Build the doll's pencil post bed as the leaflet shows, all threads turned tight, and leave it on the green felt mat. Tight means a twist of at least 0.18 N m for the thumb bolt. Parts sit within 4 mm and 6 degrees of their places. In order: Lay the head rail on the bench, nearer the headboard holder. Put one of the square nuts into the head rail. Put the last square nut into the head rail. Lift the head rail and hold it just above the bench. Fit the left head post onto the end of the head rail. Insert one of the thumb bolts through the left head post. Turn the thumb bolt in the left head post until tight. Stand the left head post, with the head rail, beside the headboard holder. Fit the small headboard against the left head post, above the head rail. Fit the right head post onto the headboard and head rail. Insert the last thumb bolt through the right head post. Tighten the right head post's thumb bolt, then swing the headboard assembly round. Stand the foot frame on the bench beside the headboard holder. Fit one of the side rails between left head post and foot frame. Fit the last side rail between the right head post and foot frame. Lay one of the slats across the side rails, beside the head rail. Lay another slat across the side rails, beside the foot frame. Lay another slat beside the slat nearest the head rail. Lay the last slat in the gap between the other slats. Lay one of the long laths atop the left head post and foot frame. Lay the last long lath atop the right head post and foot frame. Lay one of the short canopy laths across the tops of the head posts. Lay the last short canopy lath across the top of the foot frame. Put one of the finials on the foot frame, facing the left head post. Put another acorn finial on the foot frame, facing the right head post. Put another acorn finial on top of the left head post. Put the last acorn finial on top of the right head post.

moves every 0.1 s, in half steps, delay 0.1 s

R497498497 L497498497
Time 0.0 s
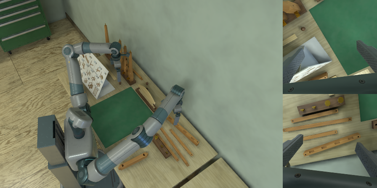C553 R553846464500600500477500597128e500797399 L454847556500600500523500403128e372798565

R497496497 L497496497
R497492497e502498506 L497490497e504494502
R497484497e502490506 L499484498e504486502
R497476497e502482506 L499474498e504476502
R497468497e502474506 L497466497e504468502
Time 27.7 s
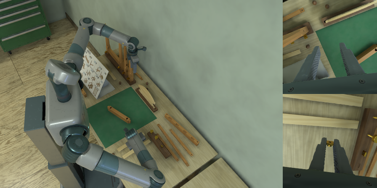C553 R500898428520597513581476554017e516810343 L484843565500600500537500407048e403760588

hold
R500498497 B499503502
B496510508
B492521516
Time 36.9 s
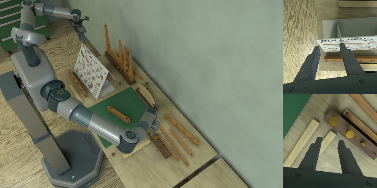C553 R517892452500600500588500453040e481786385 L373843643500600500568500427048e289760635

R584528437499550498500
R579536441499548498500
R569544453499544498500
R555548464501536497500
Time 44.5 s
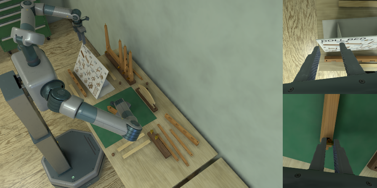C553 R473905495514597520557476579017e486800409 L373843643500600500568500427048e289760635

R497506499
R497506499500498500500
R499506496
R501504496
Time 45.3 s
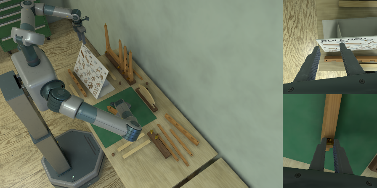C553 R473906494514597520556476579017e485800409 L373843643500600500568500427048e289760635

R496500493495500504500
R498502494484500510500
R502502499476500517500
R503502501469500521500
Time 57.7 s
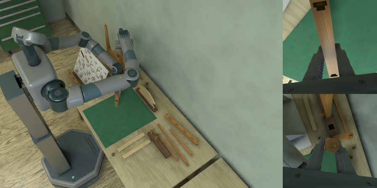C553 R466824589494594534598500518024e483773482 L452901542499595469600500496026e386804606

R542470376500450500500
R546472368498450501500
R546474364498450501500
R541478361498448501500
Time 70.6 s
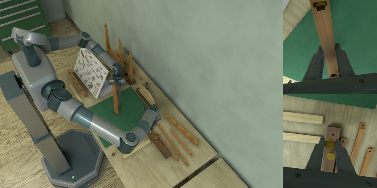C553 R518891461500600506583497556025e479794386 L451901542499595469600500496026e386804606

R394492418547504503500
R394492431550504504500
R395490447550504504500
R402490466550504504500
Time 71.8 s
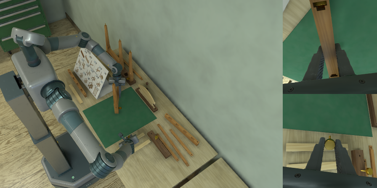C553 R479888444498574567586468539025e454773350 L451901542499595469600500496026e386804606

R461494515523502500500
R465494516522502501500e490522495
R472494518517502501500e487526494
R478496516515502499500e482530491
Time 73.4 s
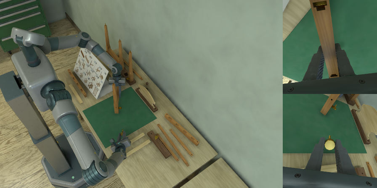C553 R467887451500552585588459525025e444786345 L451901542499595469600500496026e386804606

R441512581545504502500e381668505
R441518600547506503500e369692530
R447526617547504503500e366704560
R451532629545504502500e372700590
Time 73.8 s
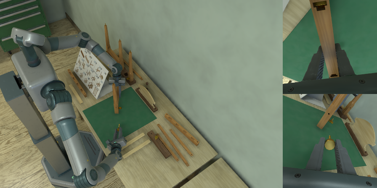C553 R459889462501532595589456514025e427809345 L451901542499595469600500496026e386804606

R457534629540504501500e376688614
R462532623537504502500e387664627
R470524610526504502500e408630620
R479516594518502502500e441590598
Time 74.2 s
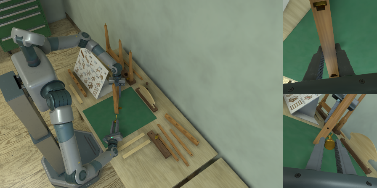C553 R452894483503508600589455501025e407840361 L451901542499595469600500496026e386804606

R490506569e474554566
R495502548
hold
R498498511
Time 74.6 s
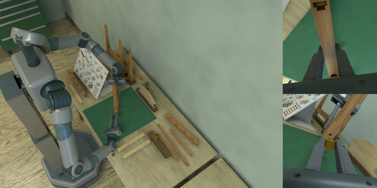C553 R450897496504500600590456497025e399852374 L451901542499595469600500496026e386804606

hold
hold
R499498503
R498496507
R499496511
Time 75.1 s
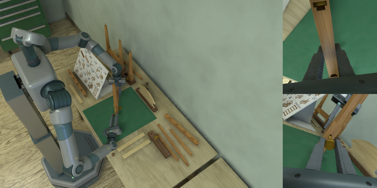C553 R450897497503500600590456497025e399852375 L451901542499595469600500496026e386804606

R498496513500502500500
R499496515
R497496516
R497496516
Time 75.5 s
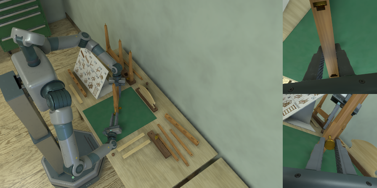C553 R450896499504500600590456496025e399853376 L451901542499595469600500496026e386804606

R499498515
R499498515
R499498515
R499498515
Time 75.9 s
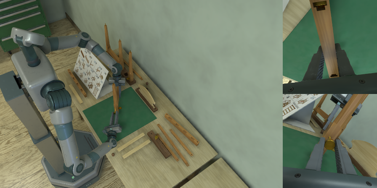C553 R450896502504500600590456496025e400854377 L451901542499595469600500496026e386804606

R499498515
R499498515
R497498516
R497498516
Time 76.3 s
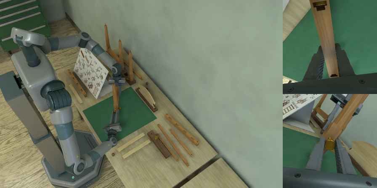C553 R450896504504500600590456496025e400855379 L451901542499595469600500496026e386804606

R497498516
R499498515
R499498515
R499498515
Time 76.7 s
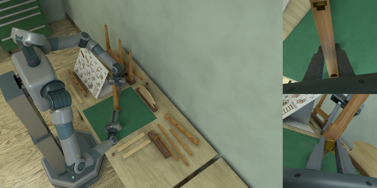C553 R450896507504500600590456496025e401855381 L451901542499595469600500496026e386804606

R499498515
R498498513
R498498513
R497498516
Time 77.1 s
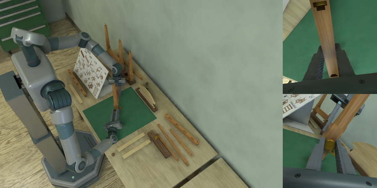C553 R451896509504500600590456496025e401856382 L451901542499595469600500496026e386804606

R497498516
R497498516
R498498511
hold
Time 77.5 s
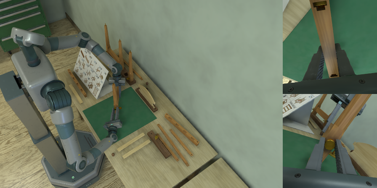C553 R450896511504500600590456496025e402857384 L451901542499595469600500496026e386804606

hold
R498498501 L498498501
hold
hold
hold
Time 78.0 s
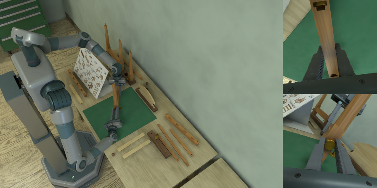C553 R450896512504500600590456496025e402857384 L451901542499595469600500496026e386804606

hold
L497496499
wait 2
R499498503501498504500
R499498503502498542500
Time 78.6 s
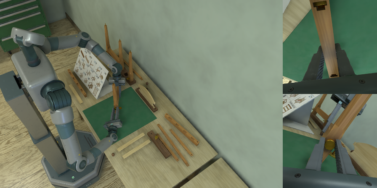C553 R450896512504500600590456496025e402857384 L451901542499595469600500496026e386804606

R499498503504498587500
R497498503505500625500 L497498499
R496498501506500642500
R496498501506500646500
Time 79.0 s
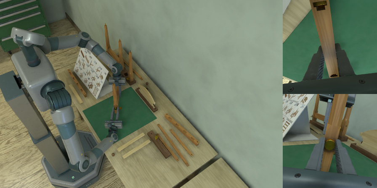C553 R451896512504500600600502496025e406856383 L451901543499595469600500496026e386804606

R498498501506498646500e569472487
R498498501506498648500
R498498501506498648500
R496498501504498649500
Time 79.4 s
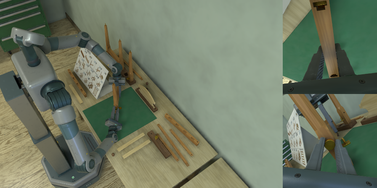C553 R451896512504500600566575498025e416852380 L451901543499595469600500496026e386804606

R496498501504498649500
R496496501504500649500
R499498503504500642500
R499498503504500604500
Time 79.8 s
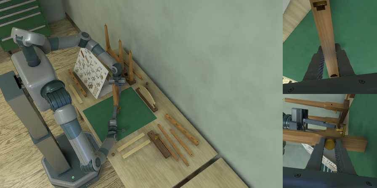C553 R451896512504500600488599500025e425847379 L451901542499595469600500496026e386804606

R499498503502500554510
R496498501500500481500e503502503
R496498501498500420500
R496498501496500377500
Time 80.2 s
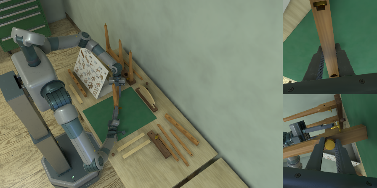C553 R451896512504500600463593501025e430845379 L452901542499595469600500496026e386804606

R497498503496500358500
R498498501493500350500
R498498501495500350500
R497500499494500352500
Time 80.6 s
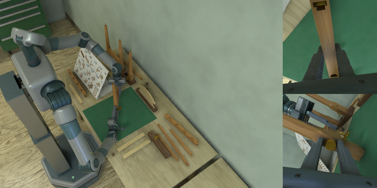C553 R450896512503500600539592499035e422849379 L451901542499595469600500496026e386804606

R497500499496500351500
R497500499496500351500
R498498501496500351500e443526519
R498498501494500352500
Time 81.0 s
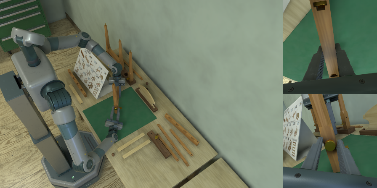C553 R450896512503500600595532497035e412853381 L451901542499595469600500496026e386804606

R498498501496500358500
R498500501495500394500
R498500501498500444465
R498498501500502519500
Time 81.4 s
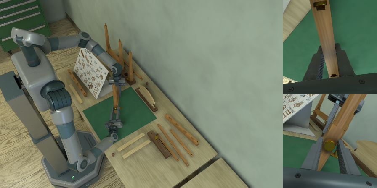C553 R451896512503500600592461497035e403857384 L451901542499595469600500496026e386804606

R498498501504502581500e536486488
R498498501504500623500
R497498499505500640500
R497498499506500646500
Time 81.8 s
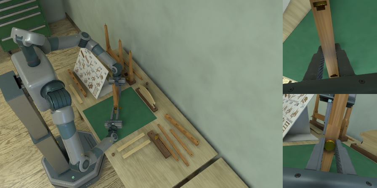C553 R450896513504500600600502497025e406856383 L451901543499595469600500496026e386804606

R497498499506500648500
R497498499504500649500
R497498499504500649500
R498498501504500649500
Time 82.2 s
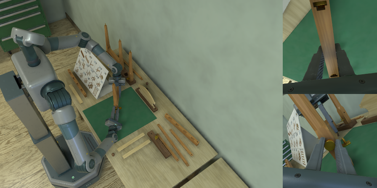C553 R450896512504500600566575498025e416852380 L451901542499595469600500496026e386804606

R498498501506500648500
R498498501506500646500e566472501
R497498499506500642500
R497498499504498604500
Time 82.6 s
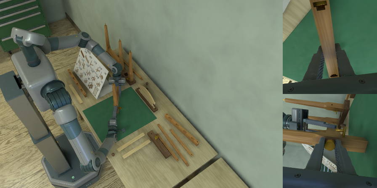C553 R451896512504500600488599501025e425848379 L451901542499595469600500496026e386804606

R497498499502498561500
hold
hold
hold
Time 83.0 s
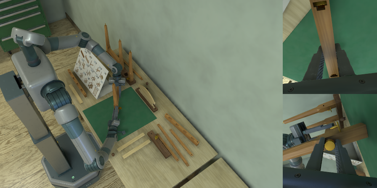C553 R451896512504500600454589502025e431845379 L451901542499595469600500496026e386804606

hold
R498498501499500454510
R498498501497500406500
R496498501495500368500
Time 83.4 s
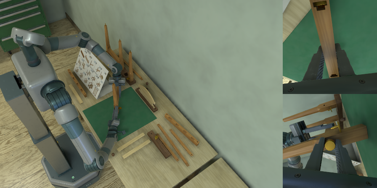C553 R451896512503500600463593501035e431845379 L452901542499595469600500496026e386804606

R496500499495500356500
R497498499494500354500
R498498501496500353500
R498498501496500351500
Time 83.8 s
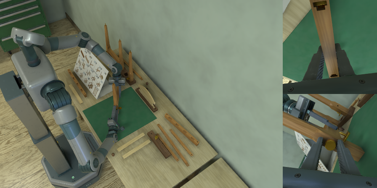C553 R450896512503500600541591499035e422849379 L451901542499595469600500496026e386804606

R498500501496502351500e443526513
R497500499496502351500
R497498499494500352500
R497498499494500352500
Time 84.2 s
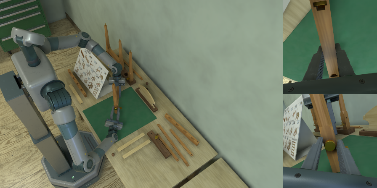C553 R451896512503500600595530497035e412853381 L451901542499595469600500496026e386804606

R498498501495500360500
R498500501497500399500
R498498501498500452465
R497498499500500525500
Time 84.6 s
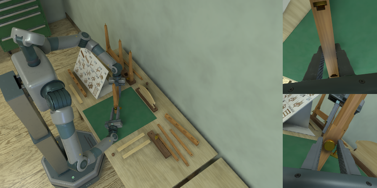C553 R451896512503500600592461497035e403857384 L451901542499595469600500496026e386804606

R497498499504500585500
R497498499505500625500
R497498499506500642500e563474481
R497498499506500646500
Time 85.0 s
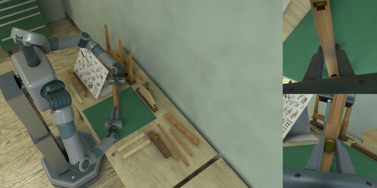C553 R450896512503500600600504497025e406856383 L451901542499595469600500496026e386804606

R497498499504500649500
R497498499504500649500
R497498499504498649500
R497498499506500646500
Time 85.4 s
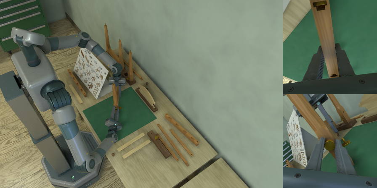C553 R451896512504500600564577498025e416851380 L451901542499595469600500496026e386804606

R498498501506500646500
R498498501506500646500
R497498499505500640500e563474504
R497498499503498602500
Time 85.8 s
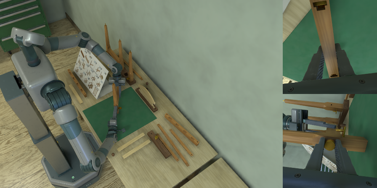C553 R451896512504500600487599501025e425848379 L451901542499595469600500496026e386804606

R497498499502498550510
R497498499500498475500
R496498499496500415500
R496498501495500373500
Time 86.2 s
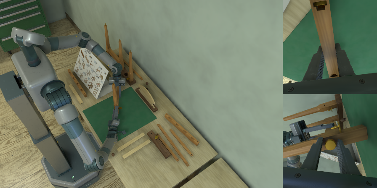C553 R451896512503500600465593502035e430845379 L452901542499595469600500496026e386804606

R496498501496500358500
R498498501496500351500
R498500501496500351500
R497500499494502352500
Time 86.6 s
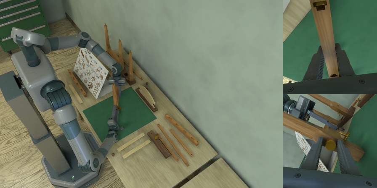C553 R450896512503500600541591499035e422849379 L451901542499595469600500496026e386804606

R497500499494502352500
R498498501494500352500e446526514
R498498501496500351500
R498498501496500351500
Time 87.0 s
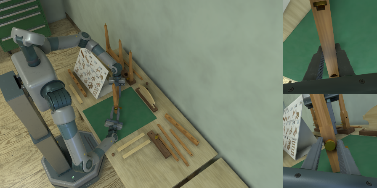C553 R450896512503500600595530497035e412853381 L451901542499595469600500496026e386804606

R498498501496500360500
R498500501495500400500e466516518
R498498501498500452465
R498498501500500525500
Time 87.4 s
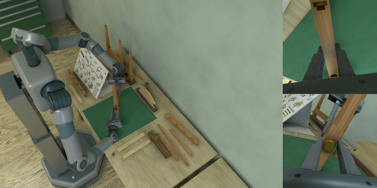C553 R450896512503500600592461497035e403857384 L451901542499595469600500496026e386804606

R498498501504500585500
R498498501505500625500
R497498499504500642500
R497498499506500646500e566472482
